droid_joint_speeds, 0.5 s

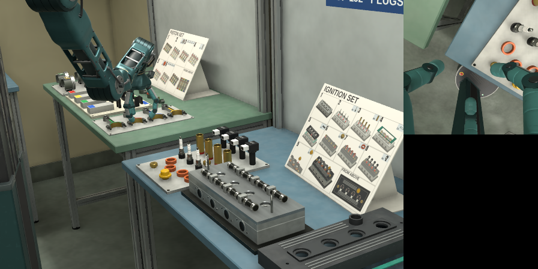R joints -61 30 79 30 -82 133, 278 464 167, -1 -1 -100, 35 -94 0, 71, tips 0 -51 153, 35 20 153, -35 20 153. Torso joints 845. Base. Camera 180 -1392 715, 16 93 -33, 98 -18 -6

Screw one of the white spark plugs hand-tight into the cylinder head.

[0.29, 0.17, -0.57, -0.38, 0.69, 0.58, 0.79, 0.000, 0.042, -0.002, -0.022, -0.013, -0.002, 0.022, -0.013, -0.002, 0.000, 0.000, 0.000, 0.000]
